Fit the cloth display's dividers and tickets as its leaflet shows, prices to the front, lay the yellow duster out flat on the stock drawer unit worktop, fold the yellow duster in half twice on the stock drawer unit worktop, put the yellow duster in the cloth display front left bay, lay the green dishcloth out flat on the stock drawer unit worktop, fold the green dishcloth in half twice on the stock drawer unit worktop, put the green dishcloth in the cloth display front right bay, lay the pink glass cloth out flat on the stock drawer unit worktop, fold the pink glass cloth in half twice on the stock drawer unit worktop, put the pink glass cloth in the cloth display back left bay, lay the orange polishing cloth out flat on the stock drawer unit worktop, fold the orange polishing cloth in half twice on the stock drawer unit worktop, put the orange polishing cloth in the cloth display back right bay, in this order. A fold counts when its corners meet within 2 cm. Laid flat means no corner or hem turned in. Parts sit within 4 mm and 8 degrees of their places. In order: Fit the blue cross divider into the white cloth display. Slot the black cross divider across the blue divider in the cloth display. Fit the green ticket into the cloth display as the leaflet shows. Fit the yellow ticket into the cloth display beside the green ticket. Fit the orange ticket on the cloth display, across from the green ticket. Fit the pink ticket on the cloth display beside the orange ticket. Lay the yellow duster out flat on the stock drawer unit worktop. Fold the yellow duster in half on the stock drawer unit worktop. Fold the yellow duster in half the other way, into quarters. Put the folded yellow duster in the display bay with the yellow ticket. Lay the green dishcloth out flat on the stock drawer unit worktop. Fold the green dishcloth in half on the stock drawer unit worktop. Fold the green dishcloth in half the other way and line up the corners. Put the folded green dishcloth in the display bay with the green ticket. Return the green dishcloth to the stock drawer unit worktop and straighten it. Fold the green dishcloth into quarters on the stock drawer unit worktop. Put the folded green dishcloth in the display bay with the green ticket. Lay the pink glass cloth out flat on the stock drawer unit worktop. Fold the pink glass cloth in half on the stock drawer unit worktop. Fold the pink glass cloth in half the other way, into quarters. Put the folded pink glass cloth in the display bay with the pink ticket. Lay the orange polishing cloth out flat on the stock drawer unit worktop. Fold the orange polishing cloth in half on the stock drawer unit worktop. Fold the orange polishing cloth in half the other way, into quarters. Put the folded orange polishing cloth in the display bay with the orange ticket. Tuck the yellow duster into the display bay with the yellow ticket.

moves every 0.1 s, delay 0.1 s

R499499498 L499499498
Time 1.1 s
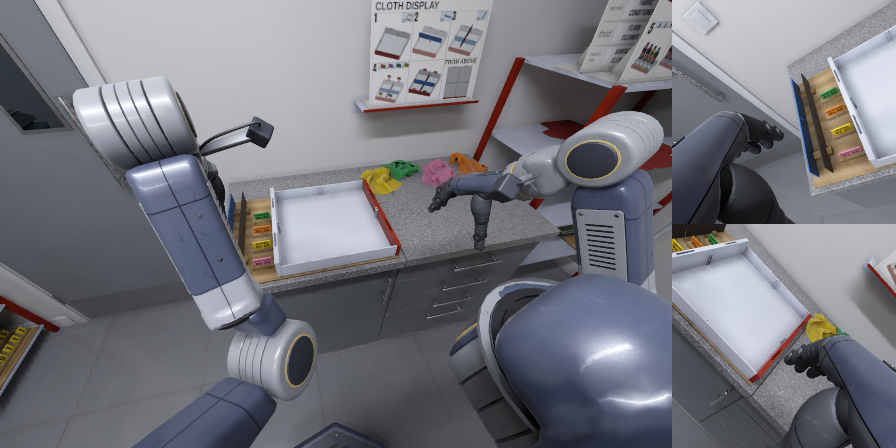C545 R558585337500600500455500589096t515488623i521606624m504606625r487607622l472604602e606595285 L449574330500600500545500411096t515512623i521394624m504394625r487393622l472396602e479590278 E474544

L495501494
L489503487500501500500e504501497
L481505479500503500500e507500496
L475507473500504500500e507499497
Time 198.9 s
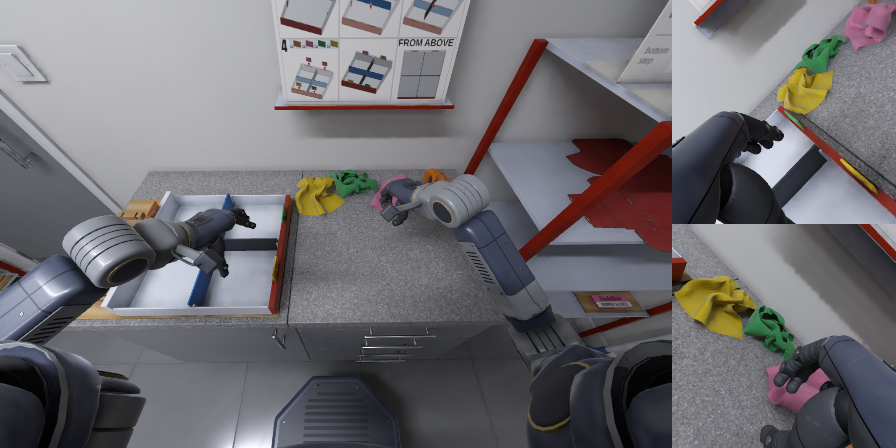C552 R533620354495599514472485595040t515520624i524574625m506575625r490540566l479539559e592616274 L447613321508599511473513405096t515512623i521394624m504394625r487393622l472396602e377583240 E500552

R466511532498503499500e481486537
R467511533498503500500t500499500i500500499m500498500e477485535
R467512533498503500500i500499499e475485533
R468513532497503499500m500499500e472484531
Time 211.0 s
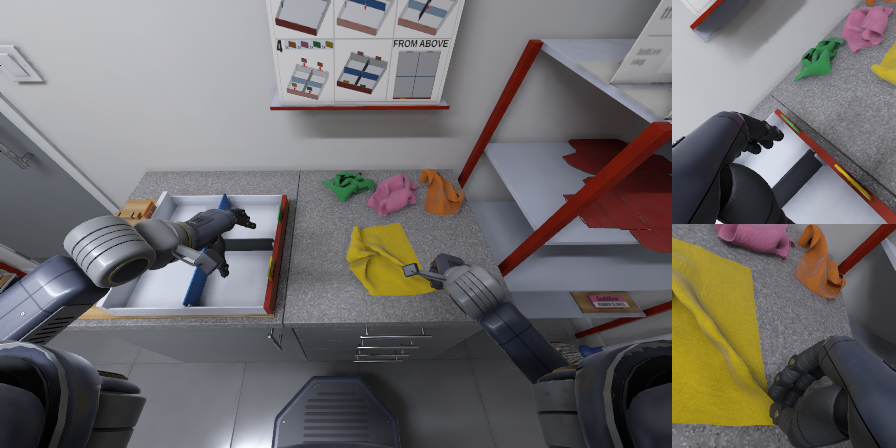C552 R562649319500600500533500594000t516543622i524558624m506557624r490543556l478542551e602616233 L447613322508599511473513405096t515512623i521394624m504394625r487393622l472396602e378583240 E500552

R488500499 B500487500
R487500498 B500486500
R486499498 B501485500
R485500498 B501484500
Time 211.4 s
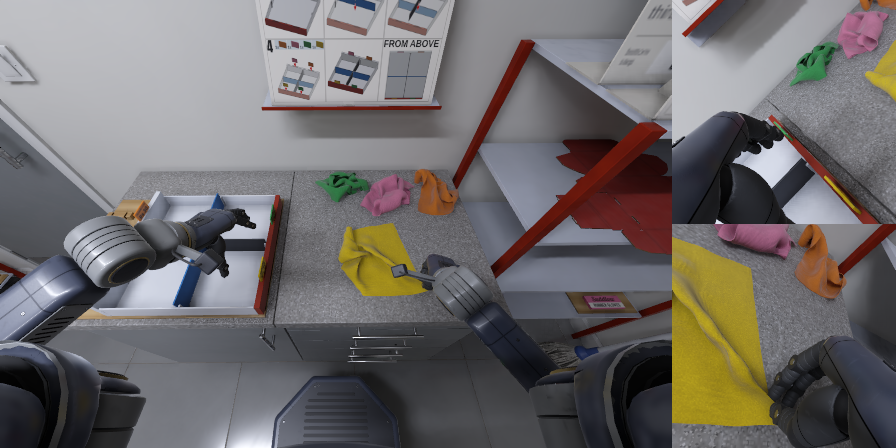C552 R556649318500600500533500594000t516543622i524558624m506557624r490543556l478542551e599618237 L447613322508599511473513405096t515512623i521394624m504394625r487393622l472396602e378583240 E500552

R485500499 B500484500
R486500499 B500485501
R486499498 B501485501
R486500498 B501485500
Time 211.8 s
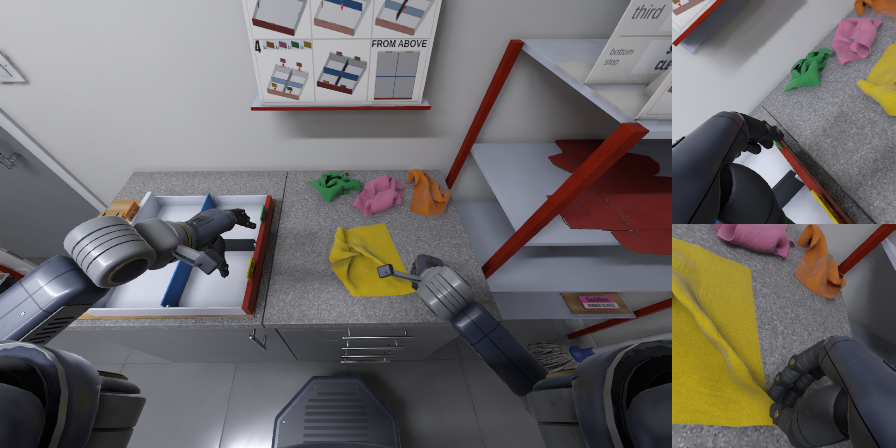C552 R550649318500600500533500594000t516543622i524558624m506557624r490543556l478542551e595622240 L447613322508599511473513405096t515512623i521394624m504394625r487393622l472396602e377583240 E500552

R487500499 B500486500
R488500499 B500488500
R489499498 B500489500
R491499498 B500490500
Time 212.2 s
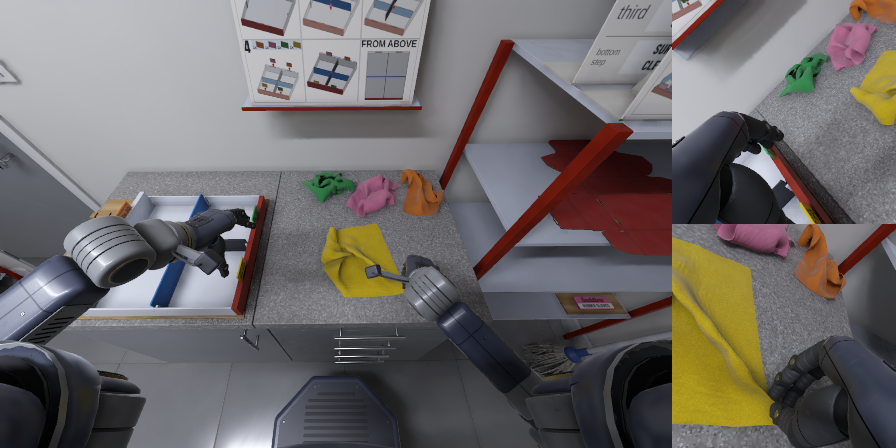C552 R544649318500600500533500594000t516543622i524558624m506557624r490543556l478542551e590624243 L447613321508599511473513405096t515512623i521394624m504394625r487393622l472396602e377583240 E500552

R493500499 B501492501
R495500499 B501495501
R497500499 B500497500
R498499499501501500500
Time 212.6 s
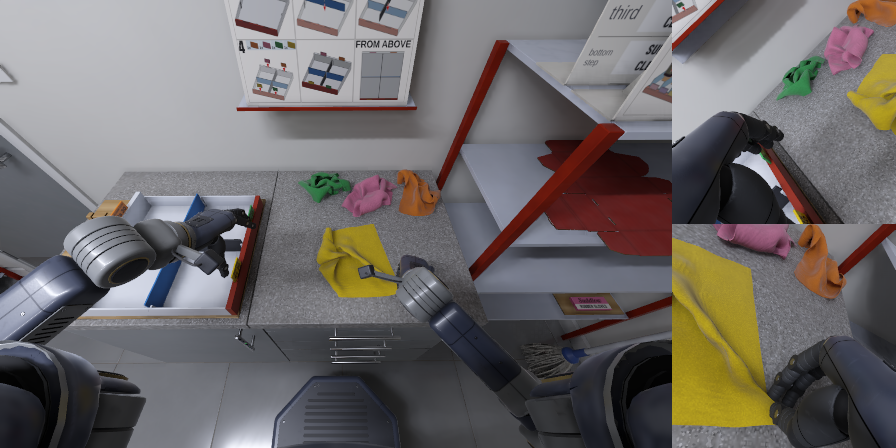C552 R542649318500600500533500594000t516543622i524558624m506557624r490543556l478542551e588625243 L447613321508599511473513405096t515512623i521394624m504394625r487393622l472396602e377583240 E500552

hold
R500500499500500500500
hold
R501500499
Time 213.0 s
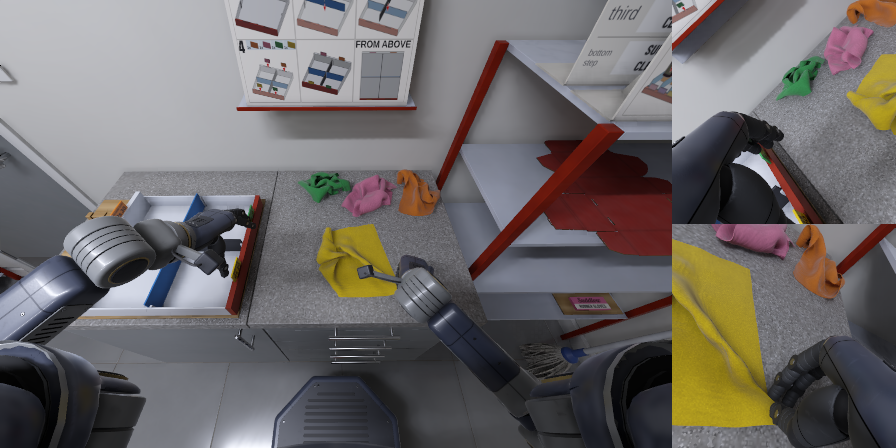C552 R542649318500600500533500594000t516543622i524558624m506557624r490543556l478542551e589625244 L447613322508599511473513405096t515512623i521394624m504394625r487393622l472396602e378583240 E500552

hold
hold
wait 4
Li501500500r500507501l500501501
Li502500500m501500500r500533498l502518507
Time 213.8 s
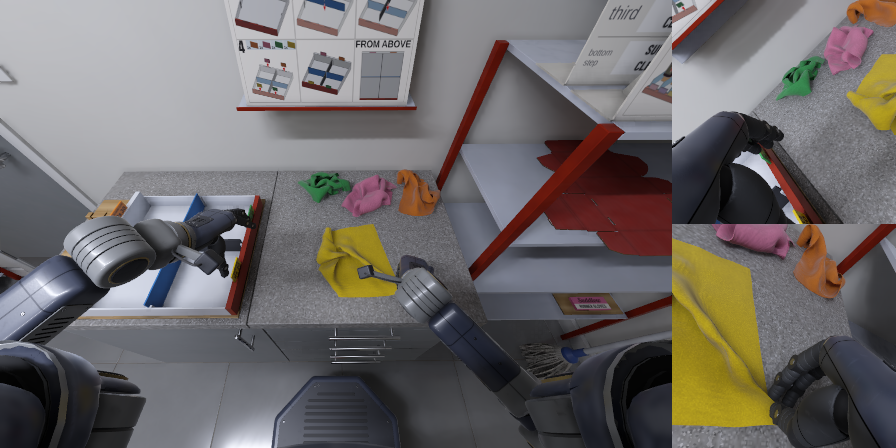C552 R542649318500600500533500594000t516543622i524558624m506557624r490543556l478542551e589625243 L447613321508599511473513405096t515512623i521394624m504394625r487393622l472396602e377583240 E500552

Lm502500500r502561474l505549500
Li502500500r502554453l507562474
Lr504530452l505542454
Lr502507473l503514461
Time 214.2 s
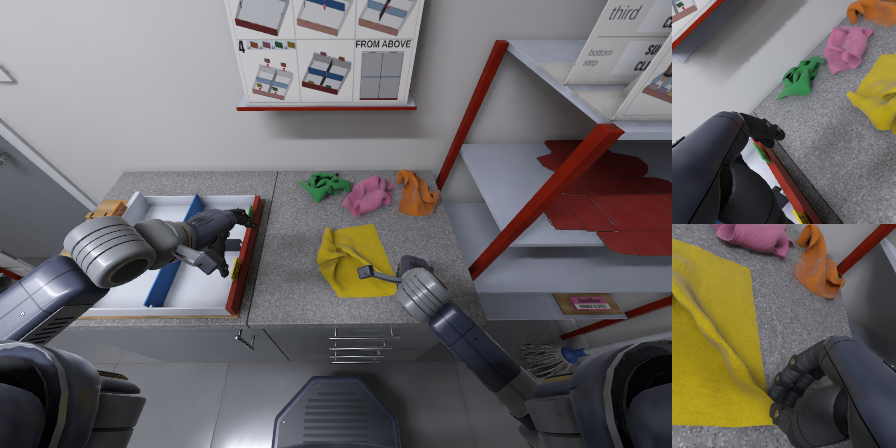C552 R542649318500600500533500594000t516543622i524558624m506557624r490543556l478542551e589625243 L447613321508599511473513405096t515512623i524395624m506394625r490458586l477457591e378583240 E500552

Lr500501492l501501483
Lr500499495l501500494
L504501501500502500500t500498501i500504501m500501500l500500496
L511503504500505501500t500488503i499508503m500506501r500500496l500500497
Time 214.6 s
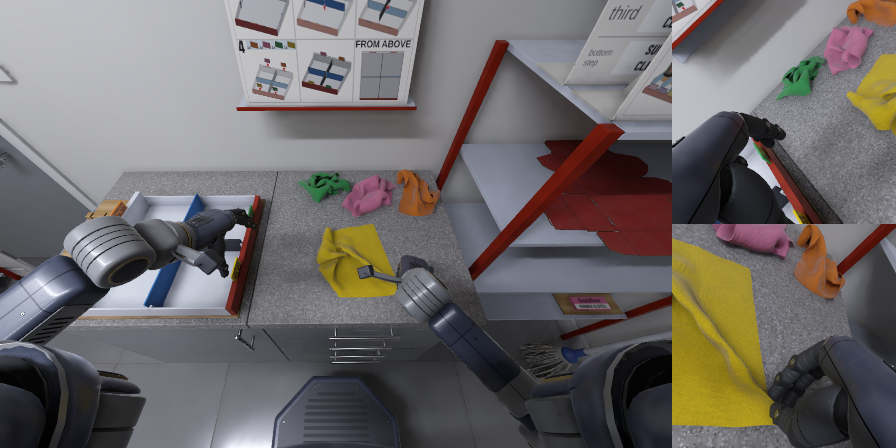C552 R542649318500600500533500594000t516543622i524558624m506557624r490543556l478542551e589625244 L448613322509599511472513405096t515512623i524396625m506394625r490460567l479461561e378583241 E500552

L519506508499509502500t500496501i500507501m500505500r500500499l500500499
L526509513499512502500t500494500i500505500m500504500
L531511515499514502500t500491499i500508499m500509499
L533511515499515502500t500497501i500499500m500502500
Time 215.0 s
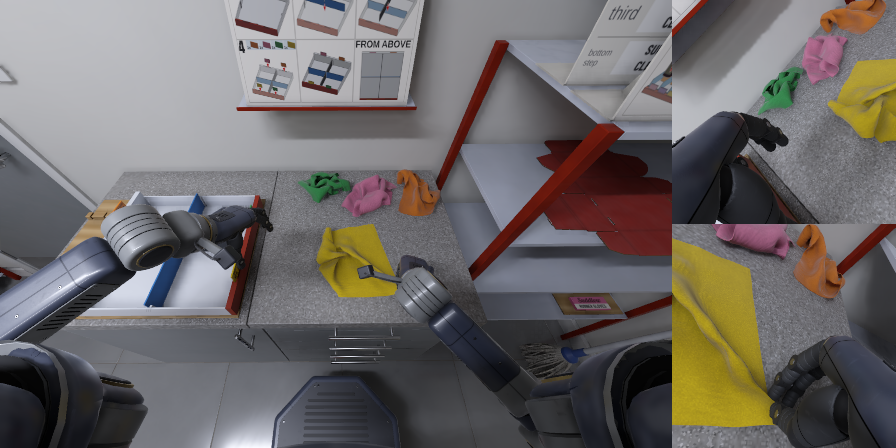C552 R542649318500600500533500594000t516543622i524558624m506557624r490543556l478542551e589625244 L456617326507599509458511410087t515504625i524404626m506400625r490460566l479461560e378584251 E500552

L533510514500516502500t500487501i500505501m500508500r500500498l500499498e510496541
L532509515500516502500t500494500i500506500r500500499l501500500
L532510515499515502500i500509499m500512500r500500501
L532511515499515502500t500495499i500507499m500512500r500500501l500500501
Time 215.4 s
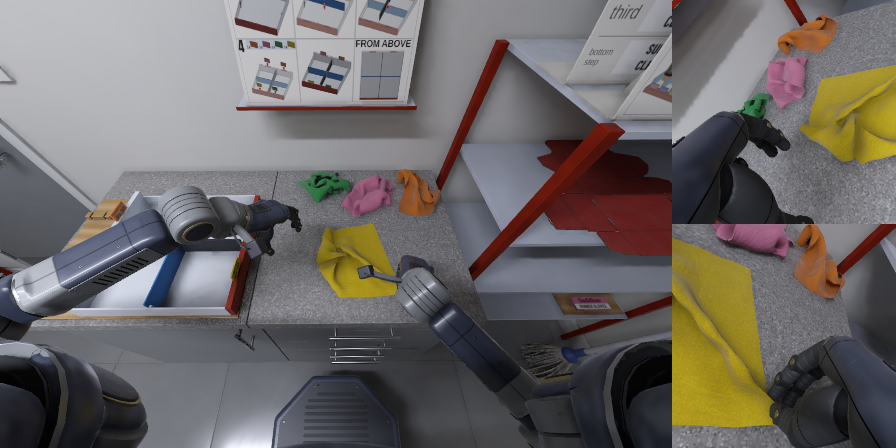C552 R542649317500600500533500594000t516543622i524558624m506557624r490543556l478542551e589625243 L472622334505600505435507424066t515493625i523413626m506410625r490460566l479461559e384582274 E500552

L532512516500515502500t500493500i500510500m500512500
L533512518500514501500t500491500i500512500m500511500
L534513519499513501500t500491500i500510500m501505500e527499535
L536515521500513501500t500493500m501505500e531499534
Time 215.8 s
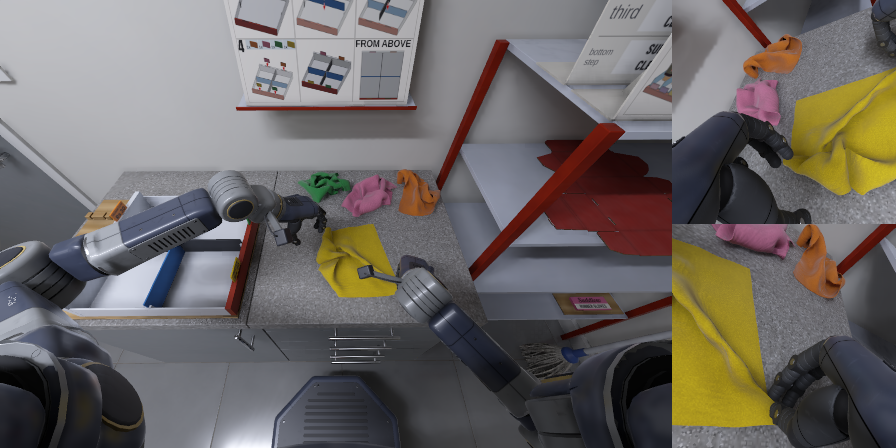C552 R542649317500600500533500594000t516543622i524558624m506557624r490543556l478542551e589625243 L484627341504600502422504438046t515485625i524424626m506424625r490460566l479461560e392582286 E500552

L536516522500513501500t500493499i500505499m500506499r500500499l500500499e534502531
L536516523500512501500t500499500i500502500m500503500r499500500l501500500e537504528
L536516523500512501500t500496499i500503500m500502500r500500499e539505525
L536516522500512501500t501488497i500506499m500505498r500499498l500500498e542506523
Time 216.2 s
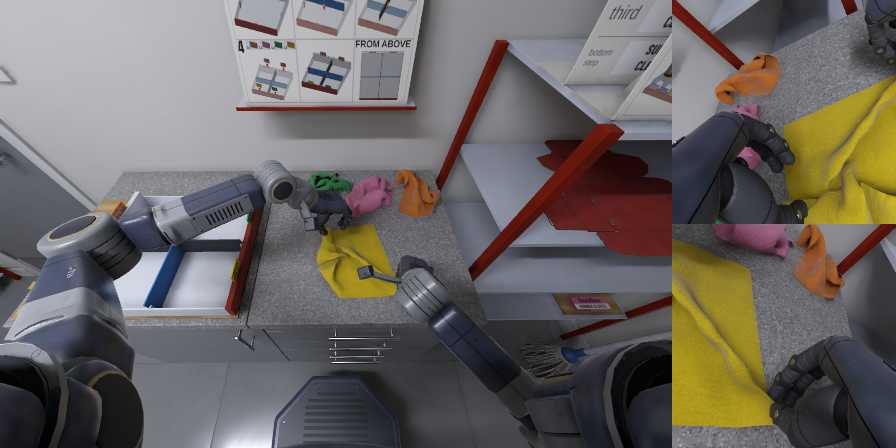C552 R542650317500600500533500594000t516543622i524558624m506557624r490543556l478542551e589625243 L502636353501600501410501457035t515478625i523429625m506428625r490460566l479461559e411583303 E500552

L535516522500512500500t500498500i500501500m500501500r501500500l500501500e545507520
L536516522500513500500t500492499i500504499m500504499r500500499l500500499e549506517
L532515520501511501500t499504501i500498500m500499501r500500502l500500501
L524511515501508501500i500499501
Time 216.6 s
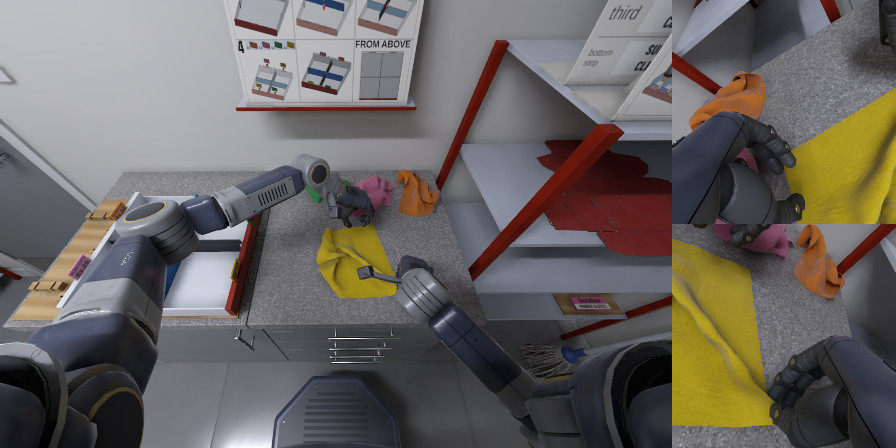C552 R542650317500600500533500594000t516543622i524558624m506557624r490543556l478542551e589625243 L517643363500600500403500474023t515471623i524433624m506432624r490460565l479461558e431585311 E500552

L514506509500505500500r500500501
L505502503
hold
hold
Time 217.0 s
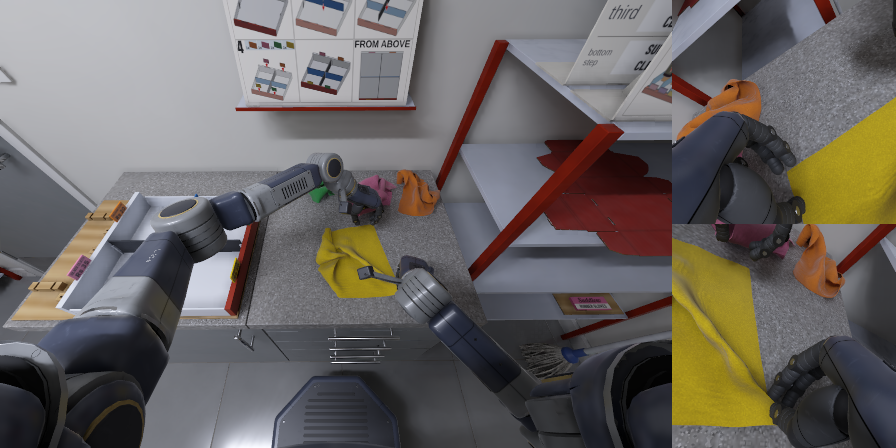C552 R542650317500600500533500594000t516543622i524558624m506557624r490543556l478542551e589625243 L521645366500600499402500479029t515475624i524431626m506431625r490460566l478461559e438586312 E500552

hold
hold
L499499499
hold
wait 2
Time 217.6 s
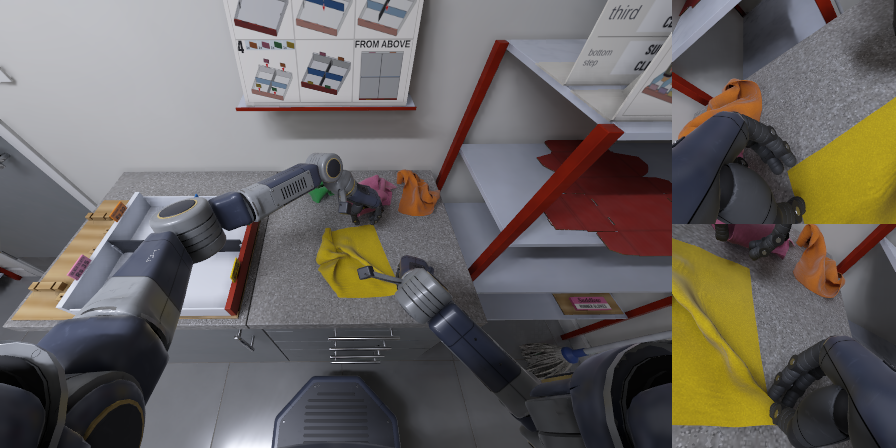C552 R542650317500600500533500594000t516543622i524558624m506557624r490543556l478542551e589625243 L521645366500600500402500478029t515475624i524431626m506431625r490460566l478461559e438586312 E500552

L502502500501501500500
L504506502m500501500
L507510503500502500500
L508512503i500501499m500499500
L508513503500502500500m500500501
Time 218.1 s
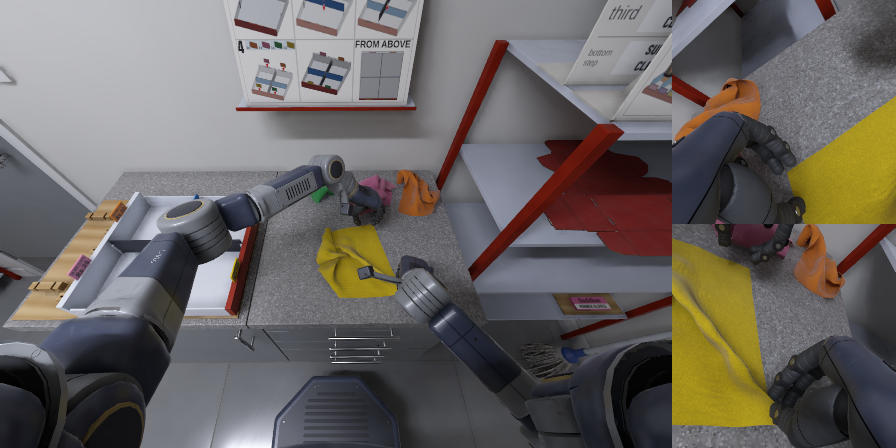C552 R542650317500600500533500594000t516543622i524558624m506557624r490543556l478542551e589625243 L523648367500600500402500481029t515475624i524431626m506431625r490460566l478461559e443587312 E500552

L506513502
L503511500t500499500m500501500
L500508499
L499504499
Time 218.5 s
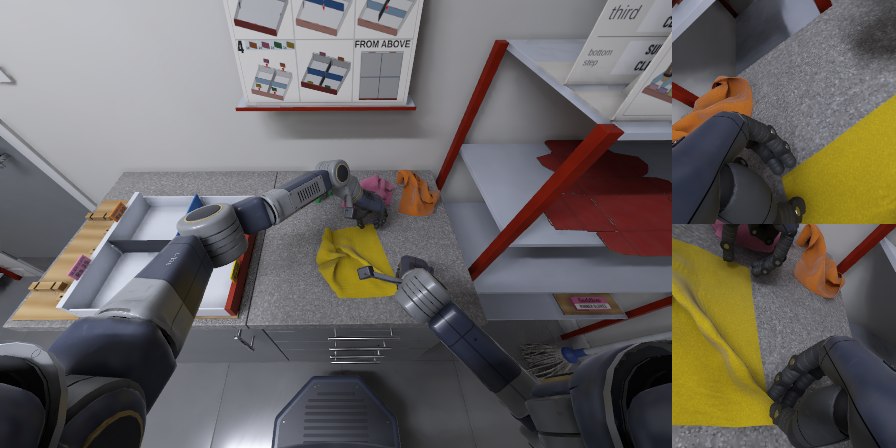C552 R542650317500600500533500594000t516543622i524558624m506557624r490543556l478542551e589625243 L526654368500600500402500482028t515475624i524432625m506431626r490460566l478461559e447589311 E500552

hold
hold
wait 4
L500501499
L500502499
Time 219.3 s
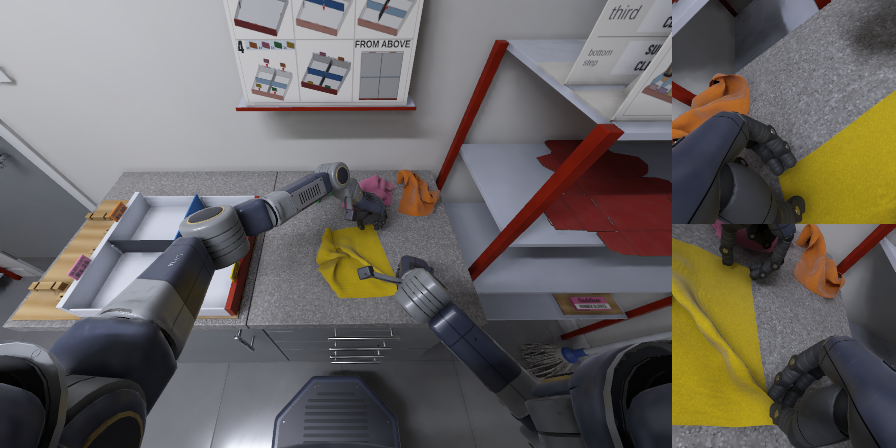C552 R542650317500600500533500594000t516543622i524558624m506557624r490543556l478542551e589625243 L526654368500600500402500482027t515474624i524432625m506432625r490460566l478461559e448589311 E500552

L499503499t500501500i500499500m500501500
L499502499t501494499i500502500m500503499
L499503498t502480494i499509498m499510496r500500497l501500498
Lt504467488i498516496m499515494
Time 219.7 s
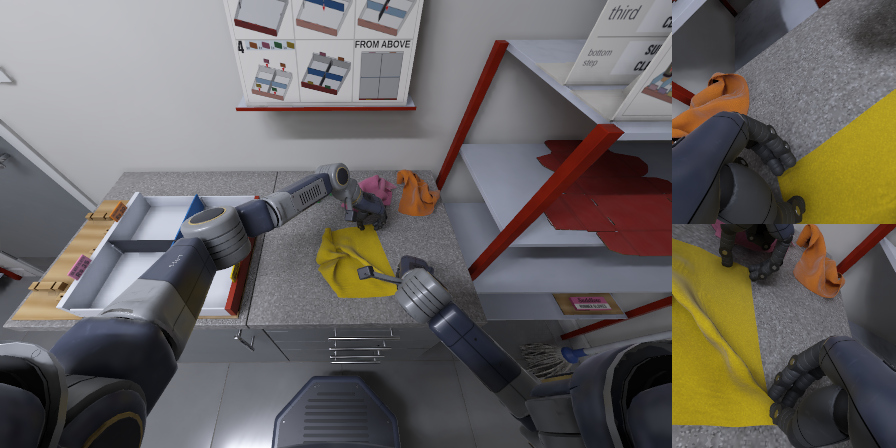C552 R542650317500600500533500594000t516543622i524558624m506557624r490543556l478542551e589625243 L526655369500600500402500482026t515474624i524432625m506433625r490460566l478461559e448590311 E500552

Lt503470487i498515495m499515494r500500497l501499497
L499501499t501486494i499509497m500508497r500500497
L499502499t500495499i500505499m500503500r500500497l501500498
Lt500500501i500503500m501500501r500500497l500500498
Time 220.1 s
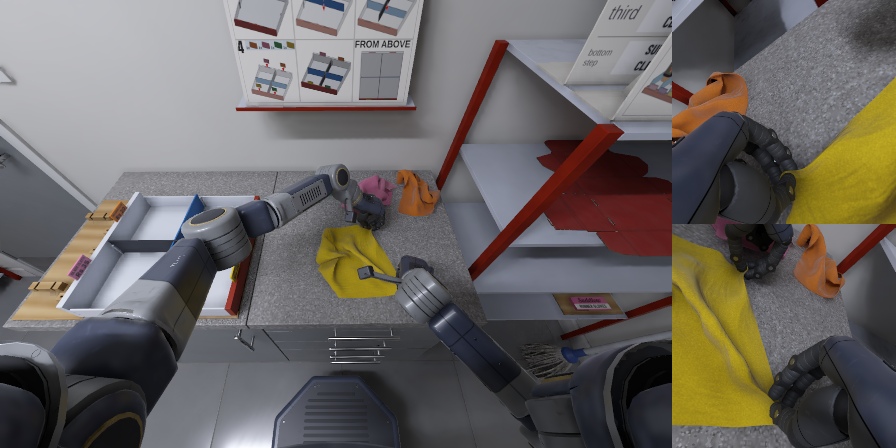C552 R542650317500600500533500594000t516543622i524558624m506557624r490543556l478542551e589625243 L526656368500600500402500482000t517453618i523441623m505445621r490460562l479460556e448590311 E500552

Lt499504503i500502501m500499502r500500497l500500498
Lt498505503l500500498
L499504499t498507503i500501500m500499502r500500498
Lt499505502i500499500m500499501l500500499
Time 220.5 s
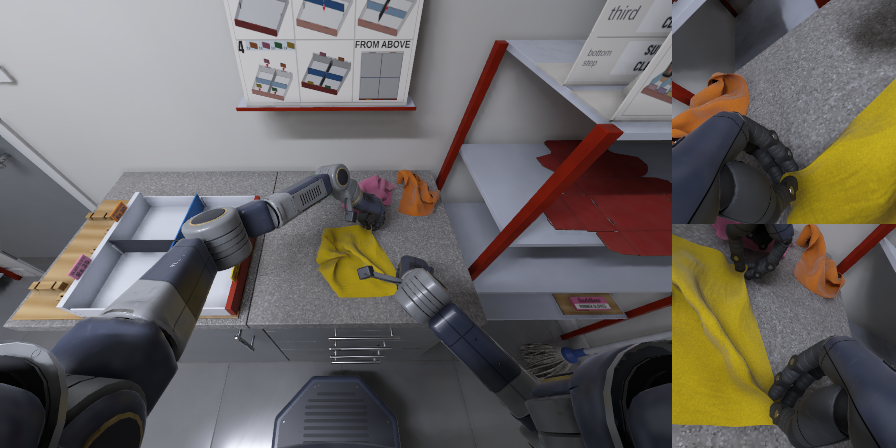C552 R542650317500600500533500594000t516543622i524558624m506557624r490543556l478542551e589625243 L526656369500600500402500482000t516458621i523442624m506443623r491460559l479460553e449590311 E500552

L497503498t499507502i500497501m501497501r500500502l500500502
Lt499510502i501495501m501495501r499499505l500501505
Lt499508502i501496501m500498501r499500508
Lt500503502i501498501m500500501r500500505l500500504
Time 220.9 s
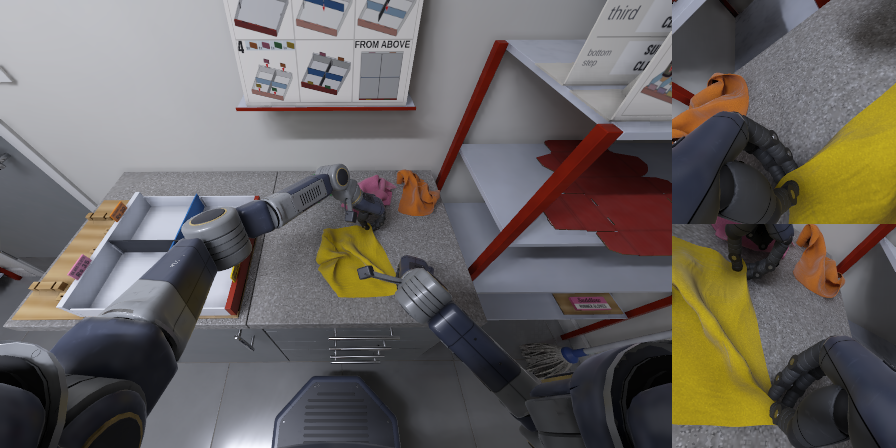C552 R542650317500600500533500594000t516543622i524558624m506557624r490543556l478542551e589625243 L526656368500600500402500482006t515462622i523440624m506440624r490460562l479461556e448590311 E500552

Lt501494499i500503500m500504499r500500501l500499501
Lt502485495i499507498m500508497r500500497l500499498
Lt502482493i498509497m499510496l501500497
L498503499t503477489i498513495m499512494r500500497l501499498
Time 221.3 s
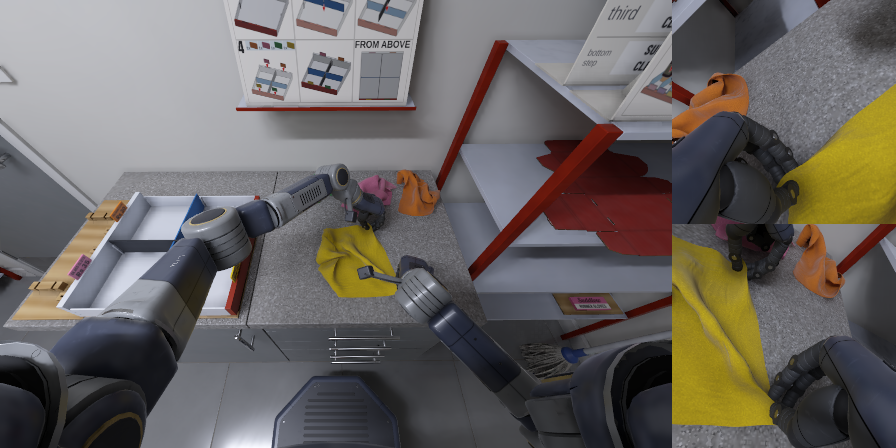C552 R542650317500600500533500594000t516543622i524558624m506557624r490543556l478542551e589625243 L526656368500600500402500482000t516456621i523442624m506444623r490460563l478460557e448590311 E500552

Lr500500497l501499498
Lt503475486i498514494m499513493l500500498
Lt503475486i497515494r500500497l500500498
Lt503474485m499513493l500500498
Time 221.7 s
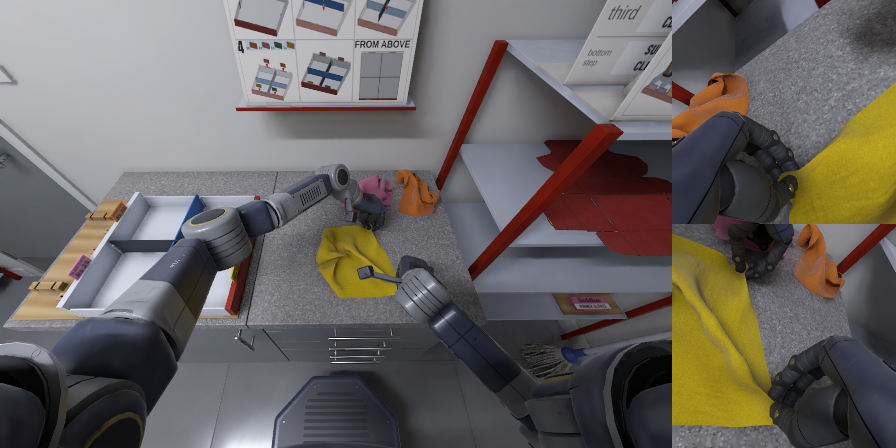C552 R542650317500600500533500594000t516543622i524558624m506557624r490543556l478542551e589625243 L526656369500600500402500482000t517454621i524443624m505446623r490460560l479460554e448590311 E500552

Li496516494r500499497l500499498
Ll500499498
hold
Lr500499499l500499499
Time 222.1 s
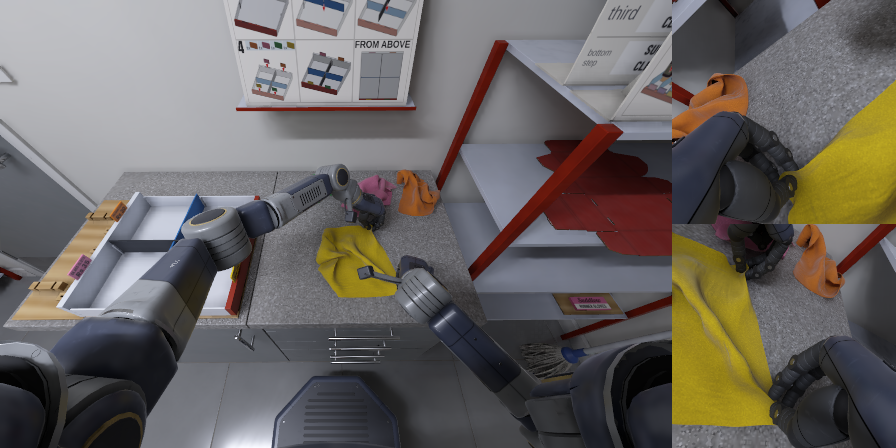C552 R542649317500600500533500594000t516543622i524558624m506557624r490543556l478542551e589625243 L526656368500600500402500482000t516454621i522442624m503449622r490459557l478459552e448590311 E500552

Li498517493
Lr500498499
R499498499500498500500 L498498500
R498495499500495500500 L497491500
R497490500500492500500 L496479499
R496485500500488500500 L495470498500499500500
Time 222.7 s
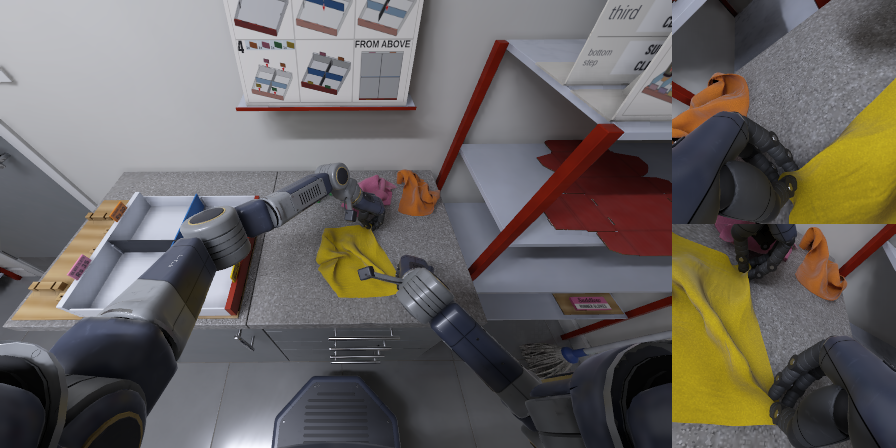C552 R541648317500600500528500596000t516543622i524558624m506557624r490543556l478542551e590624243 L525653368500600500402500482000t516454621i522443624m503449622r490457556l478458551e446588311 E500552

R497479501501486500500 L491467497500497500500m502510495
R498474503502485500500 L486469497500496499500
R498471503502485500500 L483470497501495499500e474488501
R498470503501486500500 L483470497501494498500t504473485e475487501
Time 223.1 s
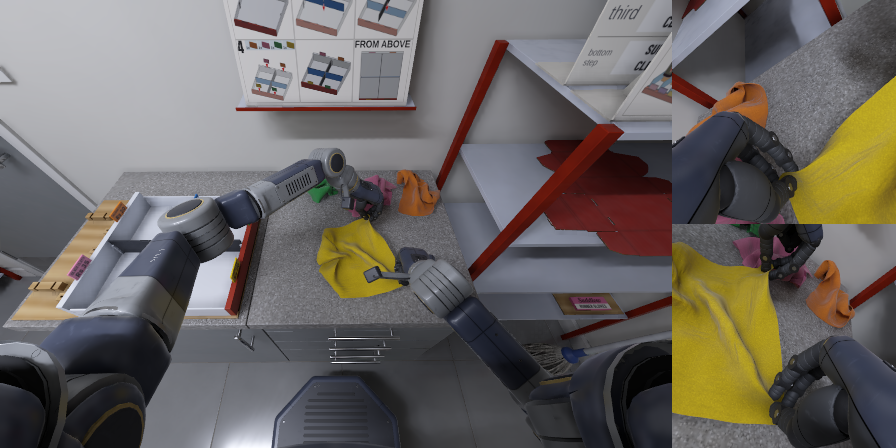C552 R540639319500600501507499600000t516543622i524558624m506557624r490543556l478542551e592623246 L521640368501600500403501477000t516454621i522443624m502450622r490457556l478458551e436584312 E500552

R498471503501486500500 L483470497500494498500e477488499
R498471503502485500500e505496520 L483471496500494499500e478489498
R498473502502486500500e508494521 L482471493500493499500
R497475501502487501500 L480474489500492498500i498518493
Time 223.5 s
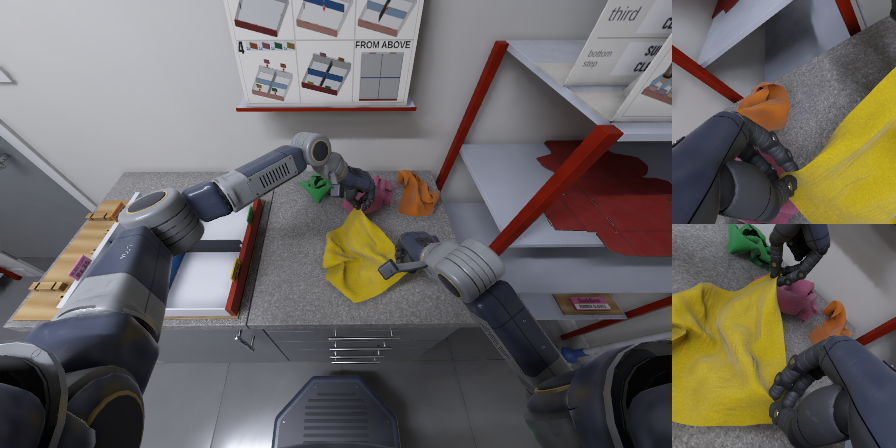C552 R540626320500600504485496599000t517543622i524558625m506557624r490543556l478542551e594621255 L514627366503600502405503468000t516454621i523442625m502450622r490457556l478458551e425579311 E500552

R497475501502488501500 L478475488501492498500
R496475500502488501500 L478476487500492498500m503510494
R496475500502488501500 L479475487500492499500t503473484
R497476501502488500500m499484492 L479476488501492499500
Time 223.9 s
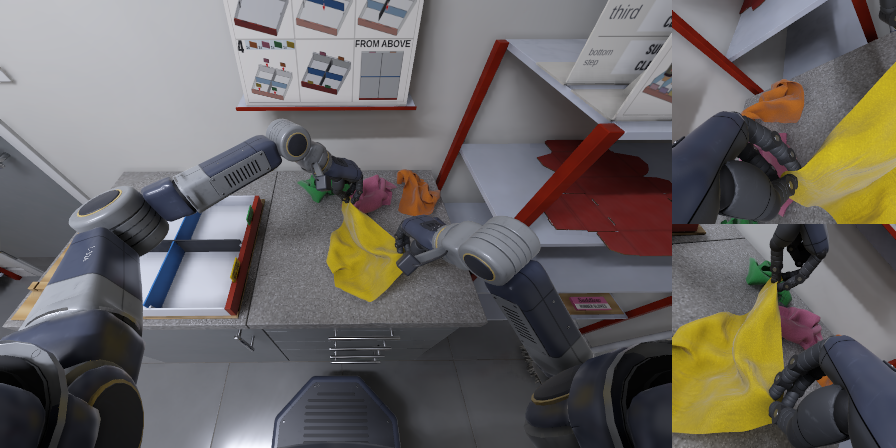C552 R538615321498600506467493594000t517543622i524558625m506556624r490543556l478542551e599615263 L505616361505600503410506456000t517453621i526443625m503451622r490457556l478458551e413575307 E500552

R497477502501489500500 L479477487501491498500m501511494e476488489
R497478502501489501500 L479478486500491498500
R495479503502490502500m504486492 L479479483500490498500i494518492
R495480503502491502500t502524486m503493495e505486511 L479480480501489499500t502472484i494519492
